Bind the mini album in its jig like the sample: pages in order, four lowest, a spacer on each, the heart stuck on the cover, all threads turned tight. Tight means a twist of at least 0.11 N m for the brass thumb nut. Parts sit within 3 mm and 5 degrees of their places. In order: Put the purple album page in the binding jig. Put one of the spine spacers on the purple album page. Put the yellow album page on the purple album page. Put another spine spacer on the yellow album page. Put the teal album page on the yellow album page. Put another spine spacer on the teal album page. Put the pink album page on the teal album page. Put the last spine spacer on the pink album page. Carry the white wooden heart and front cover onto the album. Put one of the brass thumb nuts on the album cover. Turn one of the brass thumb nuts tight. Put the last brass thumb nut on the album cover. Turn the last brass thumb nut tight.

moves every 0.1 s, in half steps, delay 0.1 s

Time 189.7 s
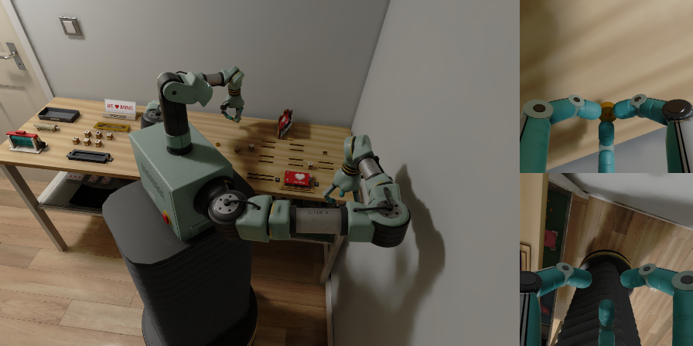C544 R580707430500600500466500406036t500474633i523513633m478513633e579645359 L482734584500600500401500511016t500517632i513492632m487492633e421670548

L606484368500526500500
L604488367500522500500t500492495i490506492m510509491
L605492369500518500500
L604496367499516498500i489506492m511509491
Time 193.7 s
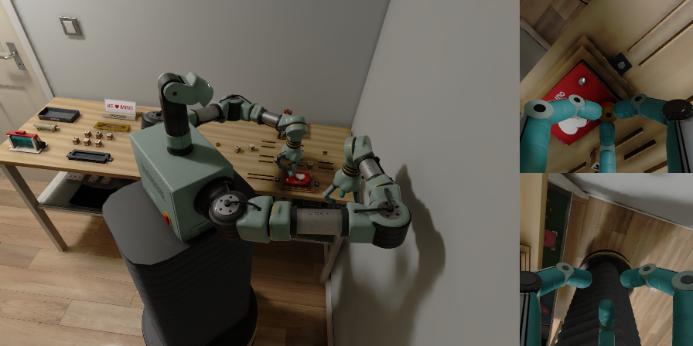C544 R581707430500600500466500406036t500474633i523513633m478513633e579645359 L544738499500600501405500532016t500517632i513493632m486493633e479679527

hold
hold
L496500501
L496494501
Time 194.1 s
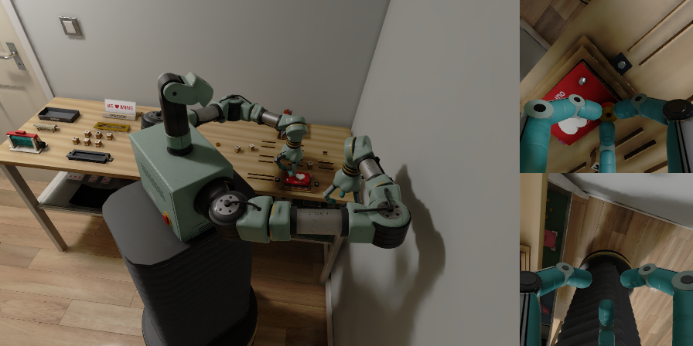C544 R581708430500600500466500406036t500474633i523513633m478513633e579645359 L544738499500600501405500532016t500518632i513493632m486493632e479679527

L496492501
hold
hold
hold
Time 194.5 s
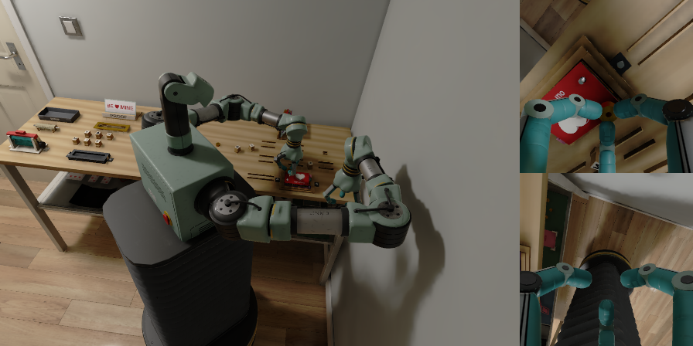C544 R581708430499600500466500406036t500474633i523513633m478513633e579645359 L544738499500600500405499532016t500518633i513493632m487493632e479679527

hold
hold
L509496509
L518494514499500498500
L524492519
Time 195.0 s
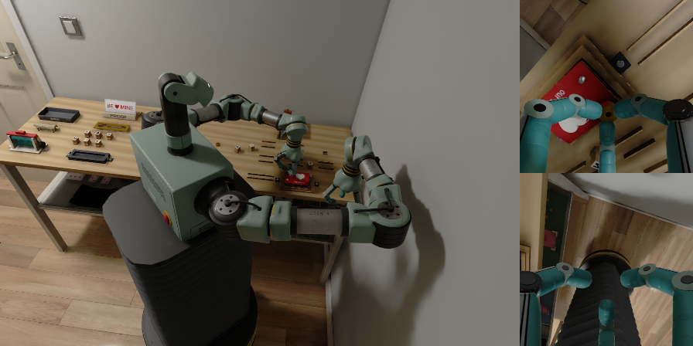C544 R581708430500600500466500406036t500474633i523513633m478513633e579645359 L544738500500600500405499532016t500518633i513493632m487493632e479679527

L521490519
L513492515
L506494508
hold
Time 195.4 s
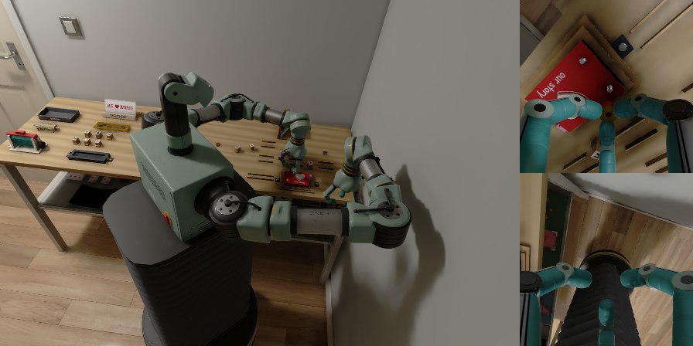C544 R581708430500600500466500406036t500474633i523513633m478513633e579645359 L548737503500600500405500532016t500518633i513493632m487493632e481677526

Lt500488492i489508491m513512488
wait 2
L485498489
L473500480
L468500476
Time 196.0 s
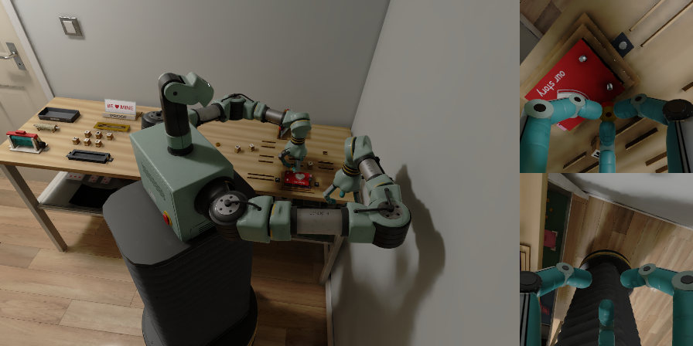C544 R581708430500600500466500406036t500474633i523513633m478513633e579645359 L548737502500600500405500532016t500518633i513493632m487494632e481677526

L473502483
L483502490
L491502494
L496504498
